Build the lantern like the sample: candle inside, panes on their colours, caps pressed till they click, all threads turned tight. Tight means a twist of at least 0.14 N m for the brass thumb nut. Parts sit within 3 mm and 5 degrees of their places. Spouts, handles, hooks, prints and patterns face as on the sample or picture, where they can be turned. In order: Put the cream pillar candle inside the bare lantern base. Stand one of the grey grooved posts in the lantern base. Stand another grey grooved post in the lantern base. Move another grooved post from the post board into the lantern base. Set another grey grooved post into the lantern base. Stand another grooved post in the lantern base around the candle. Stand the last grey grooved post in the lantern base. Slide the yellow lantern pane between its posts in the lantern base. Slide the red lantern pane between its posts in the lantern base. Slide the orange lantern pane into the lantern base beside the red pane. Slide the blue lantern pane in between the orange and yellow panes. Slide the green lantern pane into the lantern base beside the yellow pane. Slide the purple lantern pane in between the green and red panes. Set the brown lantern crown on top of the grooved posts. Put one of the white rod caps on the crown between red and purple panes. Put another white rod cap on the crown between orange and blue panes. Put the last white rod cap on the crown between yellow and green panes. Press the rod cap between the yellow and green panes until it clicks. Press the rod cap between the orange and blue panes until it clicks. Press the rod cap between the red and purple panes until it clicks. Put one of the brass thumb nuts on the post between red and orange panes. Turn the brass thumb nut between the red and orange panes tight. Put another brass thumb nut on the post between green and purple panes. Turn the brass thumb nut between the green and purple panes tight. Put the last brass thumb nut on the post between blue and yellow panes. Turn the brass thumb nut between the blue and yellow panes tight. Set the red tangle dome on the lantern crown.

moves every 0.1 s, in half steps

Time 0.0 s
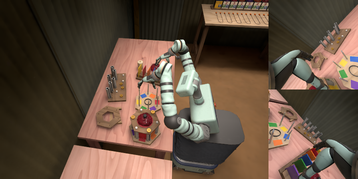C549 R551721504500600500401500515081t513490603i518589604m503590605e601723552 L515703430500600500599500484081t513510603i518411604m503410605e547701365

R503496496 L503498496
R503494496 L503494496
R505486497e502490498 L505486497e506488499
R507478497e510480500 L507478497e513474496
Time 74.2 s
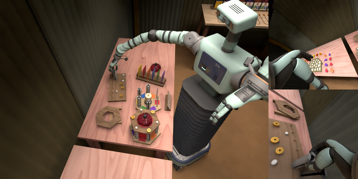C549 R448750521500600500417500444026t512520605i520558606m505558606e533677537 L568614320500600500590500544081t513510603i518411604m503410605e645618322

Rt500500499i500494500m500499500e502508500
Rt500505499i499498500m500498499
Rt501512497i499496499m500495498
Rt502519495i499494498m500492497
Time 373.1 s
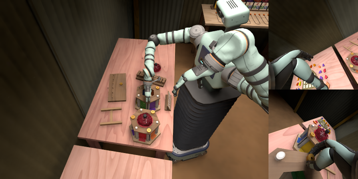C549 R518741433500600500477500403018t511524604i521553605m506556605e532680526 L545614347500600500597500524081t513510603i518411604m503410605e619619333

R497500504500562502500
R497500504500538502500
Rt510523492
R497500504500504500500
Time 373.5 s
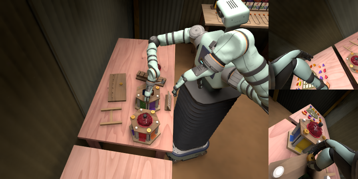C549 R518741433500600500451500413017t508525604i521553605m506556605e533683526 L545614346500600500597500524081t513510603i518411604m503410605e619619333

Rt512523491m498485494
R497500504500500502500t510518495i498493498m499489496
R499500504500486500500t503506499i499498500m500496499
R499498504500476500500t499500500i500501500m501501500
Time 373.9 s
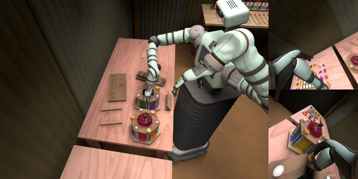C549 R518741433500600500455500411018t509524604i521553605m506557605e533683526 L544614347500600500597500524081t513510603i518411604m503410605e619619333

R499498504500482500500t499499500i500501500m501501500
Rt500498500i500502500m500502500
Rt500498500i500502500m500502500
Rt500494500i500506500m500505500
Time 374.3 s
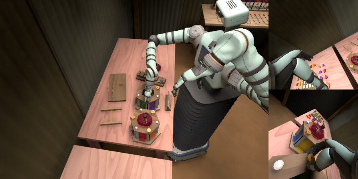C549 R518741433500600500462500407023t509522604i521555605m506559606e533681527 L544614347500600500597500524081t513510603i518411604m503410605e619619333

Rt502493500i500509500m500506500
R500496502500494500500t503495500i499509500m499504500
R500494502500482502500t503497500i499504500m499501500
R500496502500460500500t503507500i499495500m499494500
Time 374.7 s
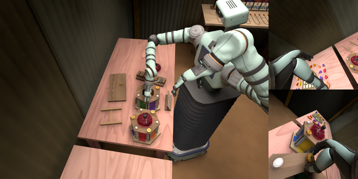C549 R517741433500600500468500405036t511516604i521564605m505564606e532680527 L544614347500600500597500524081t513510603i518411604m503410605e619619333

R500496502502436500500t502506500i499495500
R500496502500428500500i500495500m500494500e497500483
R502496500498438500500t500504500i500495500m500494500
R504496501498458500500i500495500m500494500
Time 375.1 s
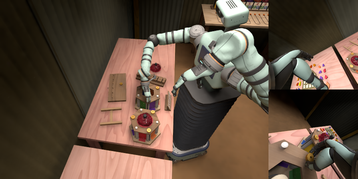C549 R517741433500600500515500401024t513521604i520558605m505557606e532680523 L544614347500600500597500524081t513510603i518411604m503410605e619619333

Rt500499500i500495500m500494500
Rt500501500i500499500m500499499
Rt501512497i499495498m500495497
Rt502523493i498491497m500491495
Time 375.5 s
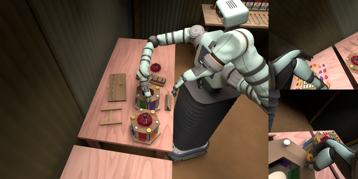C549 R517741433500600500522500402019t513522604i520555605m505554605e532680522 L544614347500600500597500524081t513510603i518411604m503410605e619619333

Rt503528488i498487495m500487494
R502498502500510500500t503527489
R504502503500524500500i498486495m499486494
R504502503500536500500
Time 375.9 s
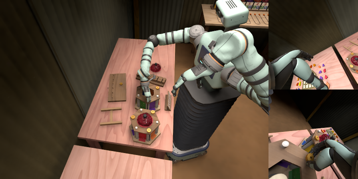C549 R517741433500600500514500401017t511524604i520554605m506554605e532679523 L544614347500600500597500524081t513510603i518411604m503410605e619619333

R502502502500544500500t505526489i498487496
R502502502500548500500
R500502502500550500500t510526489
R499502504502550500500
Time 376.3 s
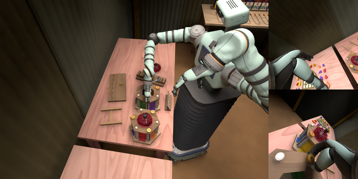C549 R517741433500600500480500402016t505524603i521552604m505554605e531677525 L545614347500600500597500524081t513510603i518411604m503410605e619619333

R499502504502550500500t514527490i497490497
R499500504500540500500t515527489m499484493
R499500504500522502500
Rt517527489
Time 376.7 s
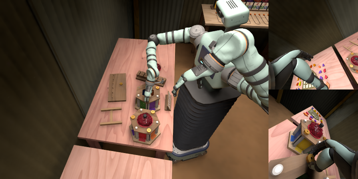C549 R518741433500600500455500411017t505524603i520552605m506555605e532679525 L544614347500600500597500524081t513510603i518411604m503410605e619619333

hold
R497502506500502500500
hold
Rt514528488i498490496
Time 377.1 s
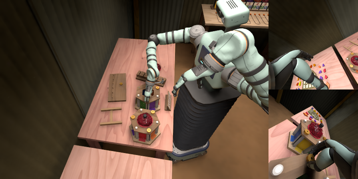C549 R518741433500600500455500411017t509524604i520552605m506555605e532680526 L545614346500600500597500524081t513510603i518411604m503410605e619619333

R495502505500510500500
R495502507500526500500
R495502507500536500500
R495502507500538500500
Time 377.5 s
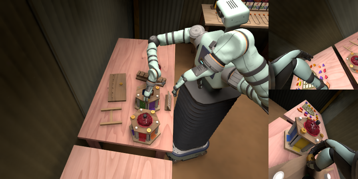C549 R517741433500600499440500420017t510524604i520552604m506555605e533682525 L545614346500600500597500524081t513510603i518411604m503410605e619619333

R497502507502538500500
R497502506502538500500t514528488
R499502504500528500500
R499502506500514502500
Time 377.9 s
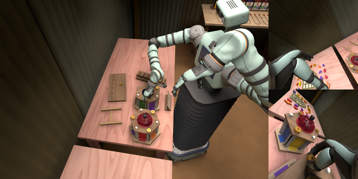C549 R517741433500600500424500434017t511524604i520551604m506556605e533685523 L544614347500600500597500524081t513510603i518411604m503410605e619619333

hold
hold
R499500506500490498500t510522492i498493498m498486495
R499498506500478498500t504508498i499498499m499495498
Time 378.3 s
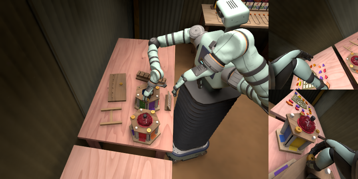C549 R517741433500600500427499432017t512524604i520552604m506556605e533685523 L544614346500600500597500524081t513510603i518411604m503410605e619619333

R499498506502484500500t500499500i500501500m500501500
Rt500499500i500501500
Rt500498500i500501500m501502500
Rt500498500i500502500m500502500
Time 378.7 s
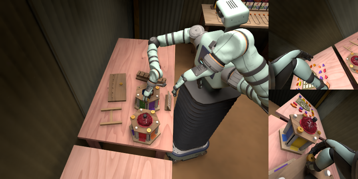C549 R517741433500600500432500427021t511522604i520554605m506558606e533684524 L544614347500600500597500524081t513510603i518411604m503410605e619619333

Rt501494500i500506500m500505500
R499498504500494500500t501493500i500510500m499506500
R497494504500484500500t501495500i499511500m499504499
R499494504500466500500t501506501i499498501m499494500
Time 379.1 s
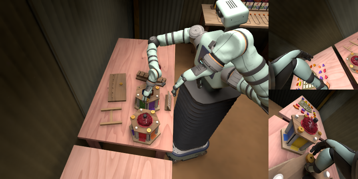C549 R516741433500600501439500421035t512516604i520564605m506563605e533683524 L544614347500600500597500524081t513510603i518411604m503410605e619619333

R502496502500448500500t501506501i500496501m500495500
R502496502500444500500t500506500i500496500m500495500
R500496502498454500500t500506500i500494500m500494500
R500496502498470500500t500501500i500494500
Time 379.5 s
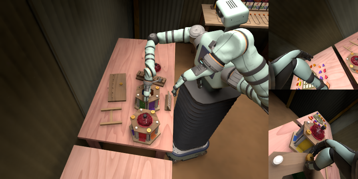C549 R516741433500600500469500405024t513521605i520558605m506557605e532677526 L544614347500600500597500524081t513510603i518411604m503410605e619619333

Rm500495500
Rt499503499i500498499m500499499
Rt500514496i499495498m500494497
Rt502525492i498490497m499490496
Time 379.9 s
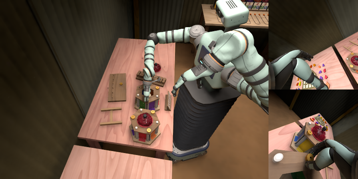C549 R516741433500600500474500403020t513522605i520555605m506554605e531677526 L544614347500600500597500524081t513510603i518411604m503410605e619619333

Rt503531487i498486495m499487494
R502498502500508500500m499487494
R502502502500524500500t504529488
R502502500500538500500
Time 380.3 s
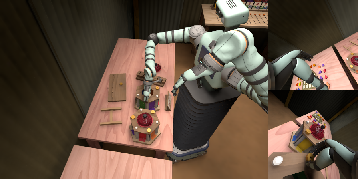C549 R516741433500600500463500407017t510524604i521554605m505554605e532678526 L544614347500600500597500524081t513510603i518411604m503410605e619619333

R502502500500544500500
R500502502500548500500
R500500502500550500500t510528488m499485494e503520486
R500500502500552500500
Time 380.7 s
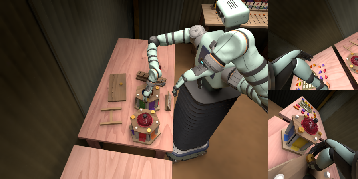C549 R516741433500600500433500426017t505525604i521552604m505555605e532682524 L545614347500600500597500524081t513510603i518411604m503410605e619619333

R497500504500552500500t515528488i497489496m499484493
R499500504500540500500
hold
R501500504502506500500t517528488m500483492
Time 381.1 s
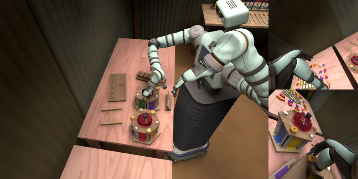C549 R516741433500600500418500442016t505525603i521551604m504556606e533685521 L544614347500600500597500524081t513510603i518411604m503410605e619619333

hold
R501500504
R501500504500494500500t518528488
R501498504500478500500
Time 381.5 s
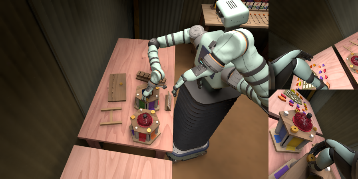C549 R516741433500600500421500439016t507525604i521551604m505556606e533685521 L544614347500600500597500524081t513510603i518411604m503410605e619619333

R501496504500476500500t510515496i498495499m500491497
R501498504500488500500t498500500i500499500m500499500
Rt497500500i500500499m500501500
R502498502t498499499i500501499m500501499
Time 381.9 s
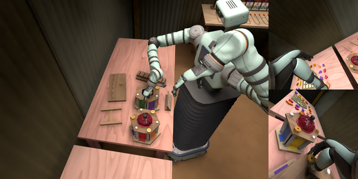C549 R516741433500600500427500432020t505523604i521553604m505558606e533684523 L544614346500600500597500524081t513510603i518411604m503410605e619619333

Rt500499499i500502499m500502499
Rt500498499i500503500m500502500
Rt504491500i500510501m500508500
Rt505491501i500513501m500507500
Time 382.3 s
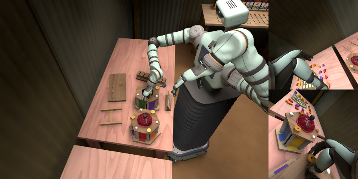C549 R516741433500600500426500432030t507518604i521559605m505563605e533684523 L544614347500600500597500524081t513510603i518411604m503410605e619619333

Rt506494501i499509501m500504500
Ri499502501
Rt503500500i499499500m500499500
hold
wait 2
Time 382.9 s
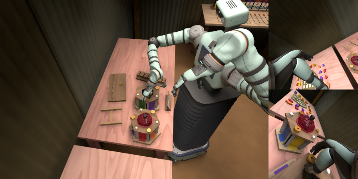C549 R516741433500600500426500432037t512514604i520564605m505565605e533684523 L544614347500600500597500524081t513510603i518411604m503410605e619619333

R502492502500508500500
R502482502500524500500
R499468508500524500500
R493452513500512500500e491466504
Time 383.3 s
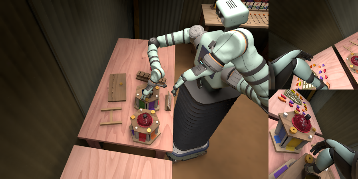C549 R516738434500600500419500442037t512514604i520564605m505564605e532683522 L544614347500600500597500524081t513510603i518411604m503410605e619619333

R480450531
R461462558
R447480575
R442498583
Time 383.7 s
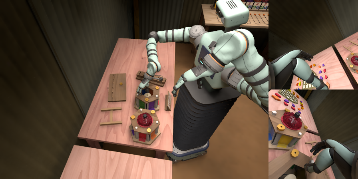C549 R508730444500600500418500443037t512514604i520564605m505564605e533676532 L544614346500600500597500524081t513510603i518411604m503410605e619619333

R439508584
R442516583
R442520581
R442522581
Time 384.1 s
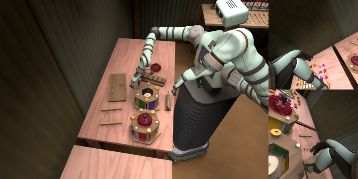C549 R494734462500600500418500443037t512514604i520564605m505564605e537674544 L544614347500600500597500524081t513510603i518411604m503410605e619619333

R442524581500498500500
R442524579
R442528579500500502500
R442530579
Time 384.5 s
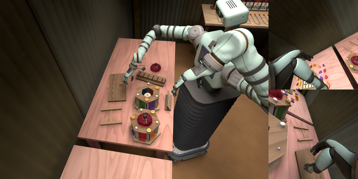C549 R481740479500600500419500442037t512514604i520564605m505564605e541674551 L544614347500600500597500524081t513510603i518411604m503410605e619619333

R444534579
R445538575
R448546570
R453556566
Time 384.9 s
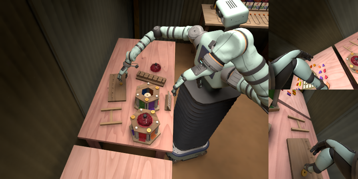C549 R469750496500600500418500442037t512514604i520564605m505564605e542678551 L544614347500600500597500524081t513510603i518411604m503410605e619619333

R461560556502498502500
R474564538
R486556520
R497540507
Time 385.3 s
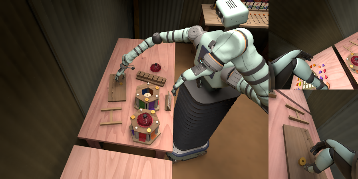C549 R462763505500600500419500441037t512514604i520564605m505564605e542689544 L544614347500600500597500524081t513510603i518411604m503410605e619619333

R502520500
R504506499
R504498499500500500500
hold
